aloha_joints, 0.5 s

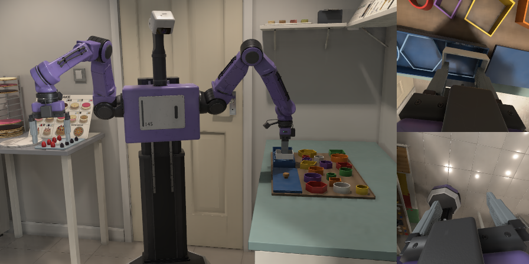R joints 152 -3 -27 85 40 -85 -3, 521 -389 1064, 0 0 -100, 0 -100 0, 94. L joints 148 21 -79 128 63 -42 -41, 115 569 857, 1 0 -100, 95 -30 1, 56. Torso joints 692. Camera 1881 -90 1344, -97 14 -20, 14 99 -2
[2.588, 0.375, -1.380, 2.238, 1.092, -0.735, -0.712, 0.60, 2.657, -0.052, -0.463, 1.484, 0.694, -1.481, -0.053, 1.00, 0.692]

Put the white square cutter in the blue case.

[2.587, 0.408, -1.366, 2.234, 1.096, -0.700, -0.739, 0.65, 2.658, -0.054, -0.462, 1.484, 0.695, -1.481, -0.052, 1.00, 0.692]
